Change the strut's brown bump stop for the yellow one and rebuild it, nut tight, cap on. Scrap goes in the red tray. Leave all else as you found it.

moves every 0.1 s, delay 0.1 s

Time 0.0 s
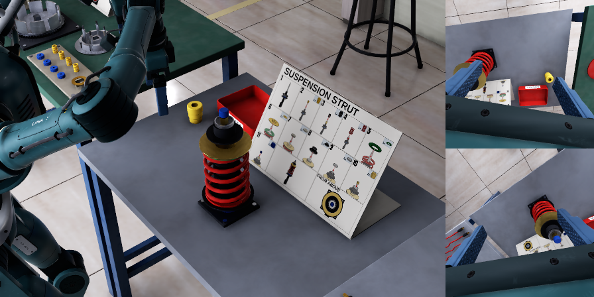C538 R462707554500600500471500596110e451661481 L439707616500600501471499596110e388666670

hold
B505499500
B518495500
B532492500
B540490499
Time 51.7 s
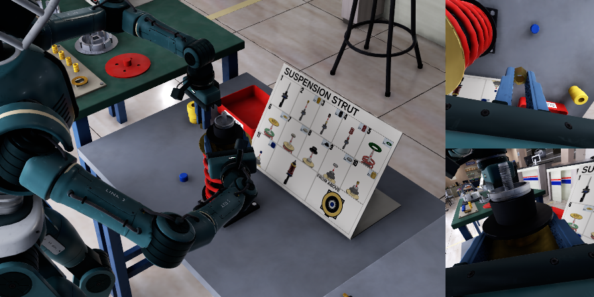C538 R495763592484500599599500516080e470734477 L481775619500600500445500584018e423715666

L493550512500506500500
L494551510500505500500
L495550508500504500500
L497546505
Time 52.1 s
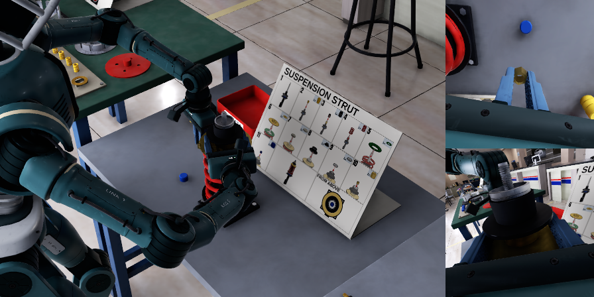C538 R495763592484500599599500516080e470734477 L479797625499600500453500588018e418725666

L498541503500501499500
L499531502e501511491
L500520500
L500509500500500500500
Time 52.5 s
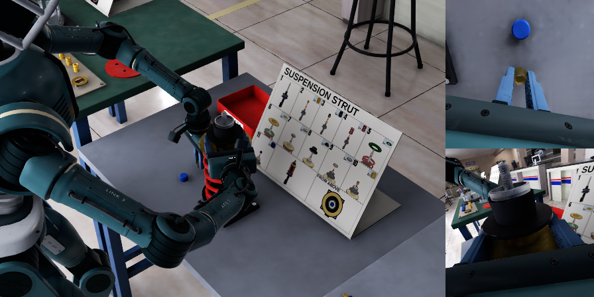C538 R495763592484500599599500516080e470733477 L478815626500600500455500589018e417732663

L500503500
hold
hold
L500501500500500500532
hold
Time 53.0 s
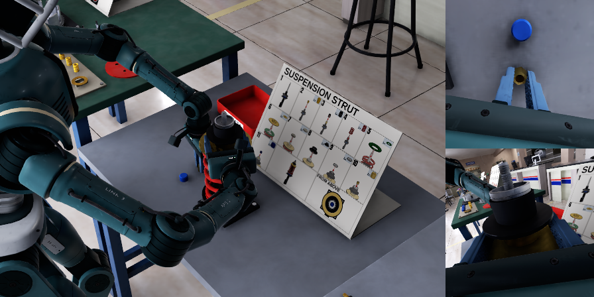C538 R495763592484500599599500516080e470733477 L478817626500600500455500589018e418733662

L500500500
hold
hold
hold
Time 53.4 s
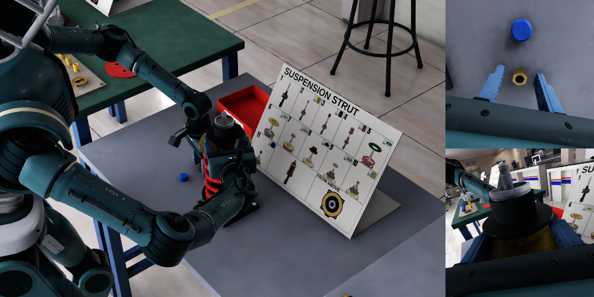C538 R495763592484500599599500516080e470733477 L478818626500600500455500589050e418733662

L500494500
L500485500
L500484500
L500491500
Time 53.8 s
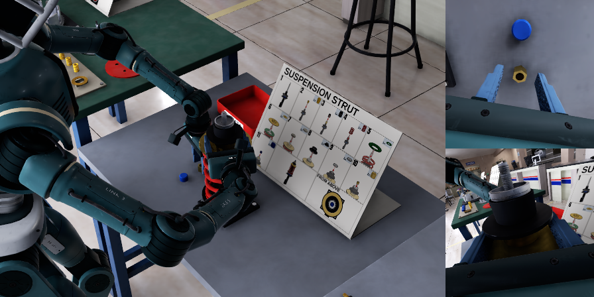C538 R495763592484500599599500516080e470733477 L478815626500600500455500589050e417732663

L500498500
hold
hold
L508491501500504500514
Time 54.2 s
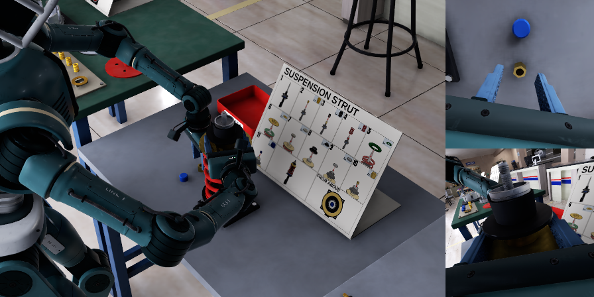C538 R495763592484500599599500516080e470733477 L478812626500600500455500589050e417731663

L517480501500509500500
L525470501500514500500
L529464502500517500500
L531461502500518500500
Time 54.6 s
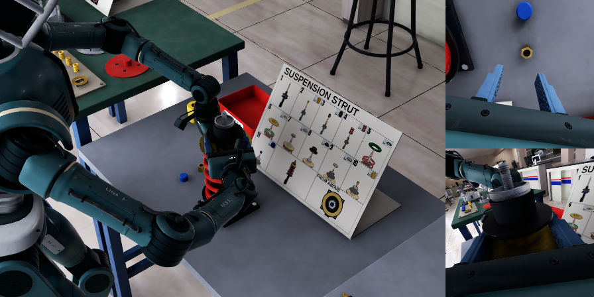C538 R495763592484500599599500516080e470733477 L486803626500600500470500595052e421728662

L531460501500518501500
L530459499500518501500e520477487
L529458497499519500500e520476486
L528457496499519500500
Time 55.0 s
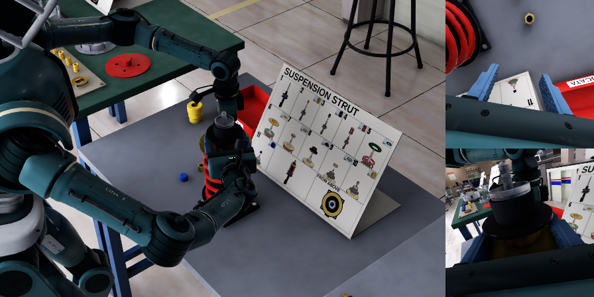C538 R495763592484500599599500516080e470733477 L499785626500600500497500600064e429719657

L526457494500518500500
L524456491500518500500
L521455488500518500500
L517454485500518500500
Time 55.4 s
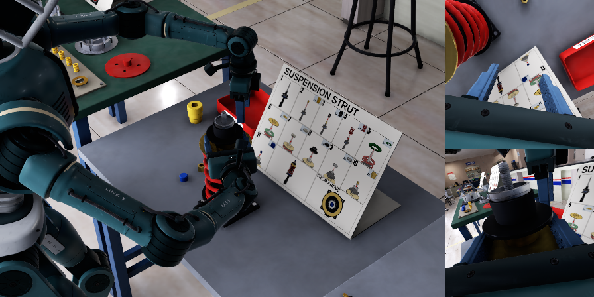C538 R495763592484500599599500516080e470733477 L509766623500600500524500597064e437710649

L513454482500519500500
L507457477500519500500
L501459473500518500500e506477486
L493463468500518500500e504479491
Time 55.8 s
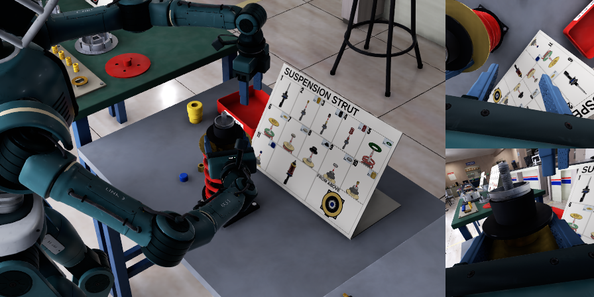C538 R495763592484500599599500516080e470733477 L513747614500600500550500586064e443700640

L486469465500518500500e501484496
L478478462500519500500e498491502
L473487462500518500500e498496504
L471499465499517500500e499502505
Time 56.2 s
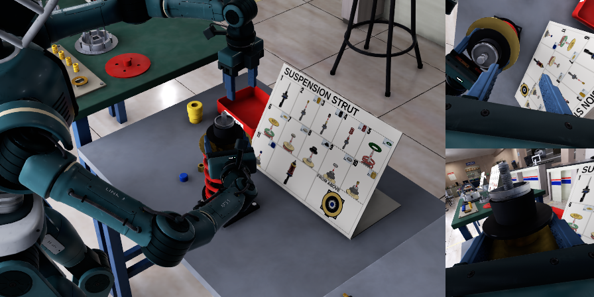C538 R495763592484500599599500516080e470733477 L506735598500600500572500569064e443693638

L475511472499514500500
L484522483500510500500
L492529493500506501500
L497530498
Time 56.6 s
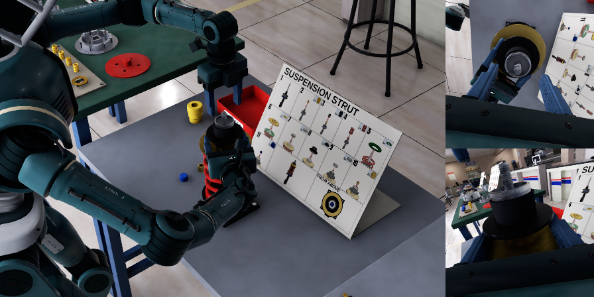C538 R495763592484500599599500516080e470733478 L496741588500600501584499555064e442696640

L499527500
L500516500
hold
hold
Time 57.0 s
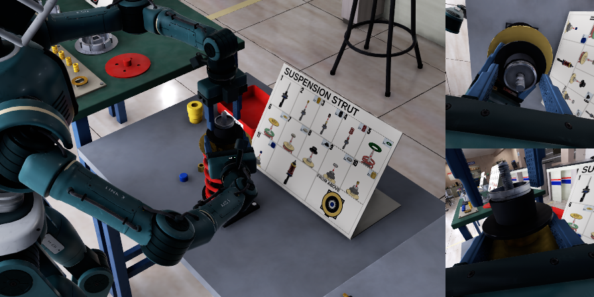C538 R495763592484500599599500516080e470733478 L496750588500600500584500554064e442702641

hold
L500499501
L501498501
hold
L500499500
hold
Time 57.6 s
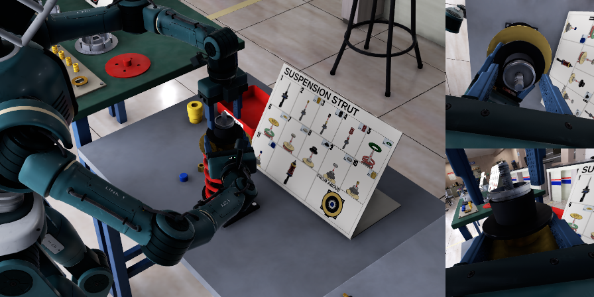C538 R495763592484500599599500516080e470733478 L496749588500600500584500554064e442701641

hold
R500500500500501500462 L500500500500501500473
hold
R500500500500500500500
hold
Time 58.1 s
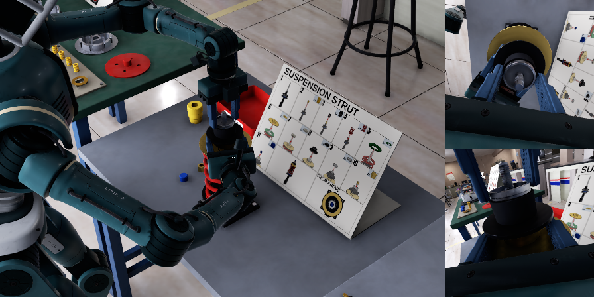C538 R495763592485500599599500515066e470733477 L496749588500600500585500553048e442701641

hold
hold
L500499500
L500492500
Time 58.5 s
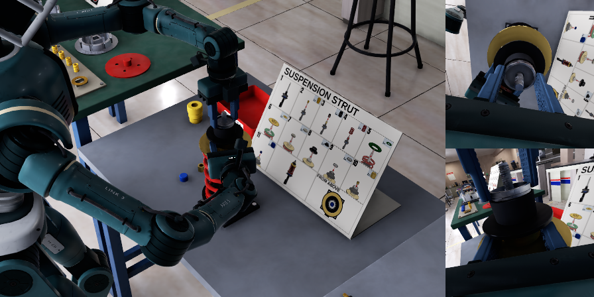C538 R495763592484500599599500516054e470733477 L496749588500600500585500553047e442701641

L500484500
L500477500
L500473501
L499476506500502500500e498485503
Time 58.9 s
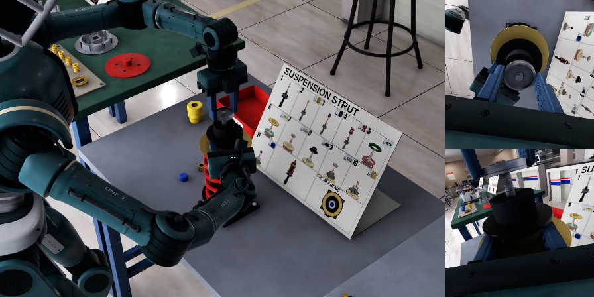C538 R495763592484500599599500516054e470733477 L496741589500600500585500553047e442699641

L498484513500505500500e496489508
L494497525500510500500e490498520
L492511535500513500500
L491525540500515500500
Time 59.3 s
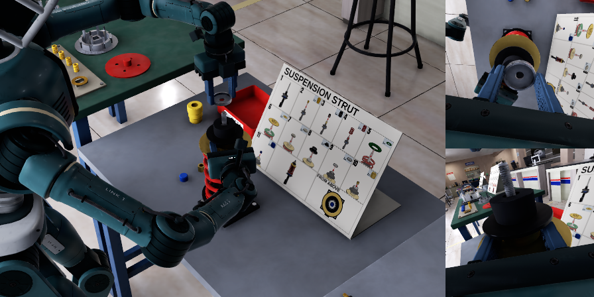C538 R495763592484500599599500516054e470733477 L495737596500600500590500544047e440695645

L491533539500517501500
L491537537500517501500
L491539534500517500500
L492542532500517500500
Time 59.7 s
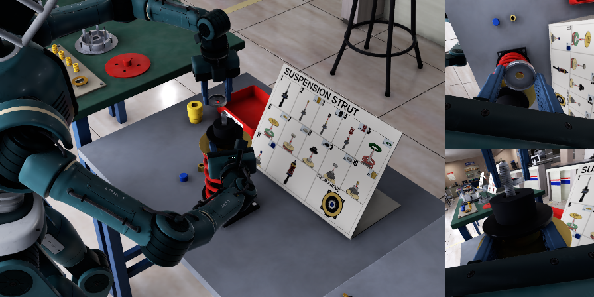C538 R495763592484500599599500516054e470733477 L491751613500600500598500521047e433702657

L493543529500517500500
L493544528500517500500e485516513
L494544527500517500500e487515510
L494546526500517500500e487517508
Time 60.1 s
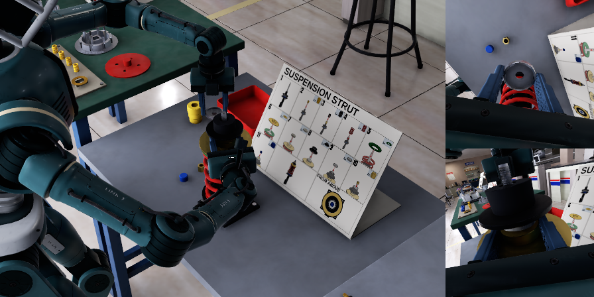C538 R495763592484501599599500516054e470733477 L489770626500600500600500495047e425710665

L494546524499517500500e490516505
L494547522500517500500
L495547521500517500500
L495549520500517500500
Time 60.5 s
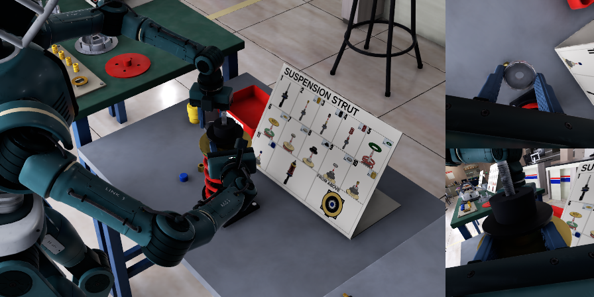C538 R495763592484502599599500516054e470733477 L487791636500600500595500470047e420717667

L495548518500517500500
L496545514500514500500
L498540509500511500500
L499531504500506500500
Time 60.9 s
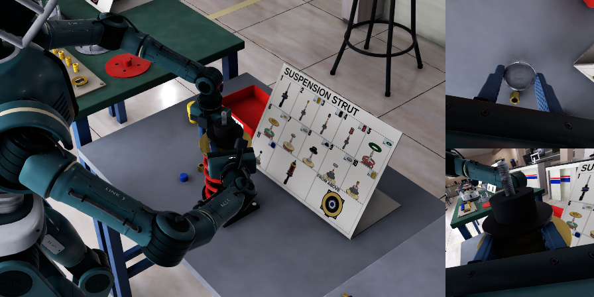C538 R495763592484501599599500516054e470733477 L485811644500600500586500450047e419726665

R500497500 L500521501
R500487500 L500510500
R500475500
R500463500 L499502500500500500500
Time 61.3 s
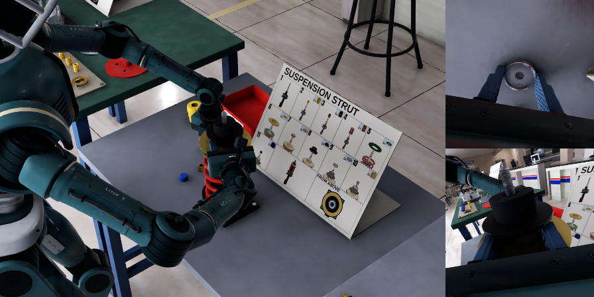C538 R495760592484501599599500516054e470732477 L486818644500600500584500446047e419731662

R499456500
R499452500
R500455500e506475492
R504464495501501500500e503480491
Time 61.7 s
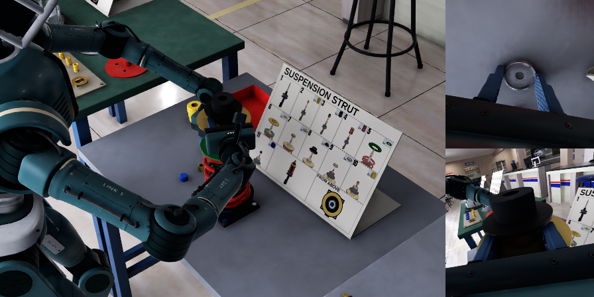C538 R495742592484501599599500516054e472724472 L486818644500600500584500446047e419731662

R509472489501502500500e499484487
R517482477501504500500e495489482
R524491466501506500500e491492477
R530497458501507500500e487494473
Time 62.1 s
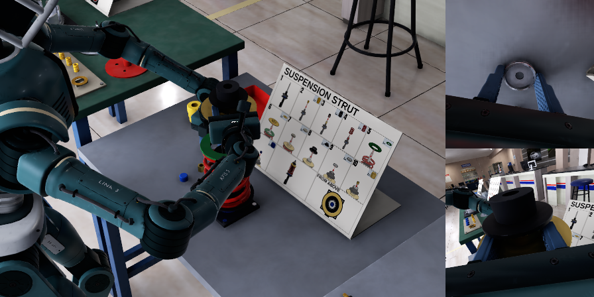C538 R500733584489500599599500511054e472716467 L486818644500600500584500446047e419731662

R532499457501507500500e488494477
R532501458501507500500
R532502458500507500500
R532502457500507500500
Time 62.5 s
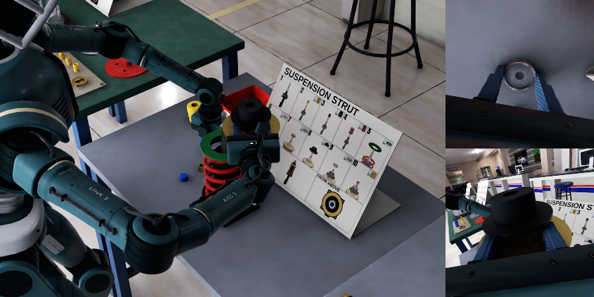C538 R513733565499500600600500501054e467714456 L486818644500600500584500446047e419731662

R532501456501507500500
R531501457501506500500
R532500457500507500500
R532499457500507500500e496495494
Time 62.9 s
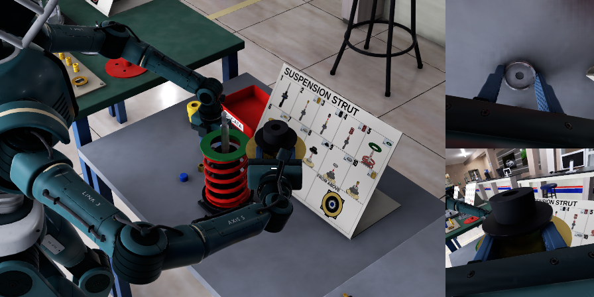C538 R526734546509500600600500491054e462713451 L486818644500600500584500446047e419731662

R530498459501506500500e498495497
R525497466501506500500
R519498475500505500500
R510498487
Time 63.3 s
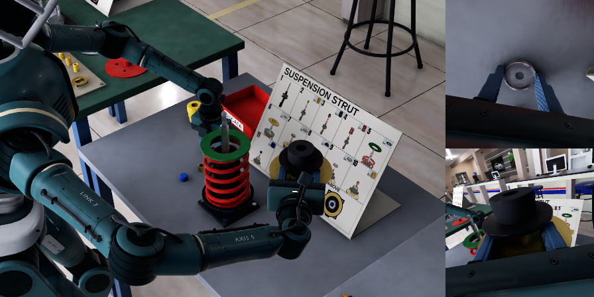C538 R538734529518500598598500482054e461712449 L486818644500600500584500446047e419731662

R504498496
hold
hold
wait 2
R499498501
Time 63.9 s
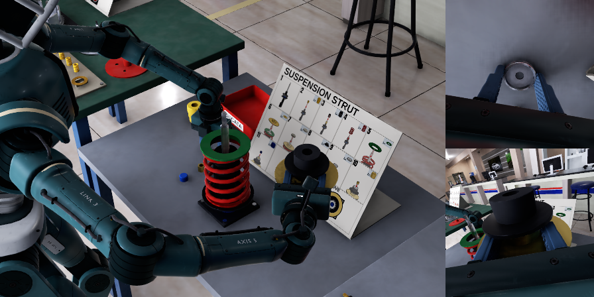C538 R540734526519500598598500481054e461712449 L486818644500600500584500446047e419731662

hold
hold
hold
L498502500500500500511
hold
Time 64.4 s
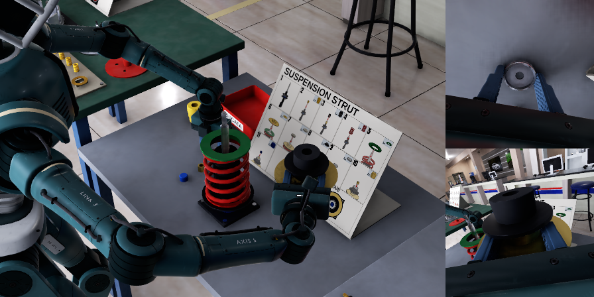C538 R540734526519500598598500481054e461712449 L486818644500600500584500446047e419731662

hold
hold
L501496499
L501487499
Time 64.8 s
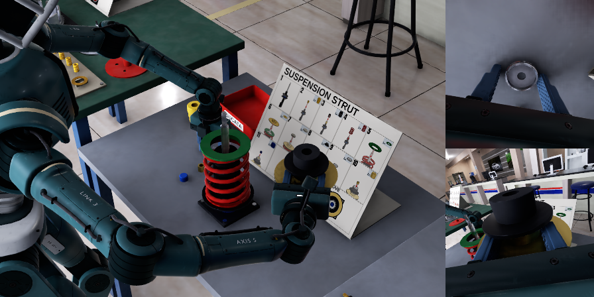C538 R540734527519500598598500481054e461712449 L485818644500600500584500446058e419731662

L501483500
hold
hold
hold
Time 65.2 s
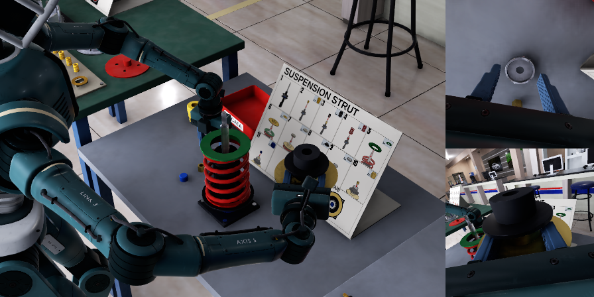C538 R540734527519500598598500481054e461712449 L485814644500600500584500446058e419729664

L499499500
L499498499500501500485
L497490492501504499500e500491505
L495481483503508497500
L489472475505512496500
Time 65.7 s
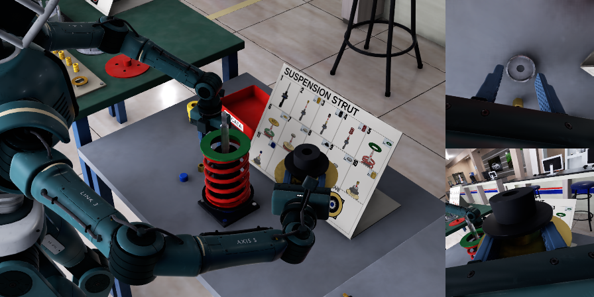C538 R540734527519500598598500481054e461712449 L485812643500600501583500444046e419727665

L483467471506515495500
L479464470506516494500
L477464470506517494500
L477464469505517494500
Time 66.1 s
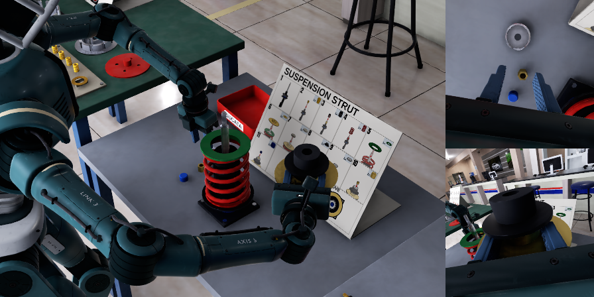C538 R540734527519500598598500481054e461712449 L478799631509599508570499428043e416721670

L478464468505516494500
L481463467505516494500
L484462466504517493500
L490462465503517493500
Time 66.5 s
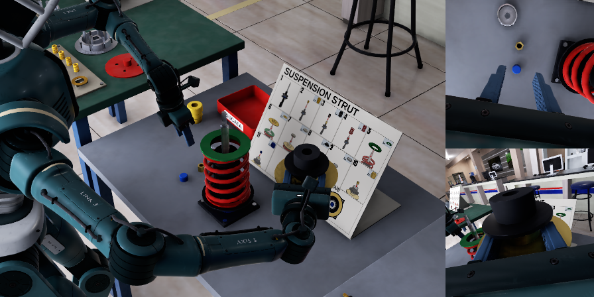C538 R540734527519500598598500481054e461712449 L468783618521597512550500413043e415715672

L496462464503516493500
L506462464503516492500e523482485
L516464464502517492500e524481482
L529471467501517492500e522485481
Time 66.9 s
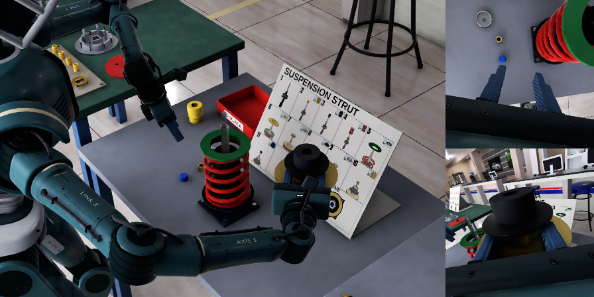C538 R540734527519500598598500481054e461712449 L466767602535593510527500404043e422708668

L538478471501516492500
L543490480501514493500
L544501488500512494500
L540510495499507497500
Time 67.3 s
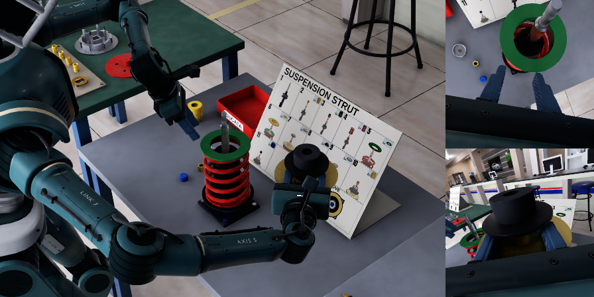C538 R540734527519500598598500481054e461712449 L481757590547588502503501400043e430703660

L534514499
L523517501
L512519501500500499500
L504513501
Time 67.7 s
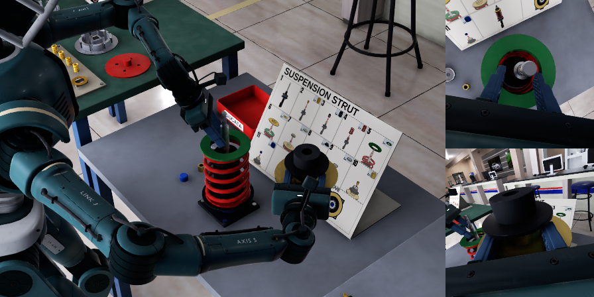C538 R540734527519500598598500481054e461712449 L496762588549587498497500400043e434706655

hold
hold
hold
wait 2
L499499501
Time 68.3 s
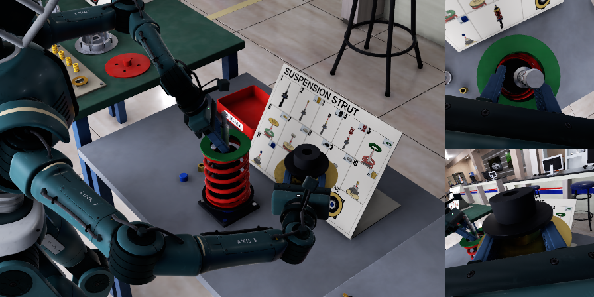C538 R540734527519500598598500481054e461712449 L497766588550586498497500400043e434708655

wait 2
L499500500
hold
L499500500500500500519
L500502499
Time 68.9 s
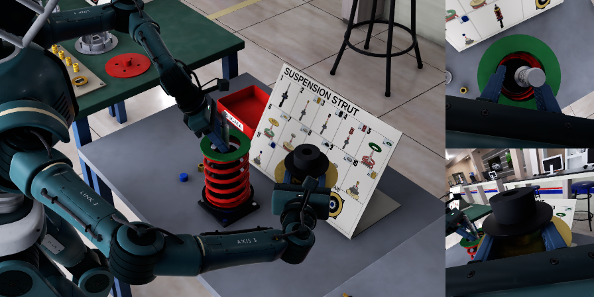C538 R540734527519500598598500481054e461712449 L497766588550586498497500400043e434708655

L500503498
L499503499
L499503499
hold
L499501499
L499489499
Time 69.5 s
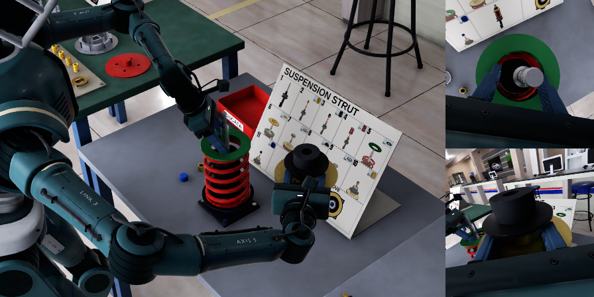C538 R540734527519500598598500481054e461712449 L497766588550586499497500400056e434709655

L500474499
L501457500
L499449501
L499447501
